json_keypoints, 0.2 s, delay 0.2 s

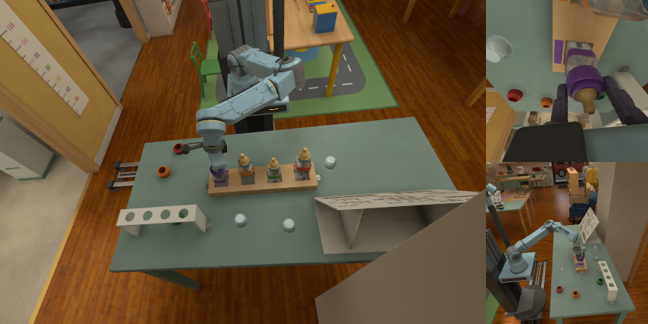R 616 -110 125, 6 -17 -98, 94 34 0, 49. Base. Camera 1086 75 806, -56 -10 -82, 2 99 -13
{"arm": {"points": [609.2, -89.5, 243.1, 584.0, -121.5, 125.1, 648.7, -98.2, 125.0]}, "base": [0.0, 0.0, 0.000]}

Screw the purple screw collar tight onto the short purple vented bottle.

{"arm": {"points": [609.3, -89.4, 239.9, 576.7, -123.6, 121.9, 655.8, -95.9, 121.8]}}
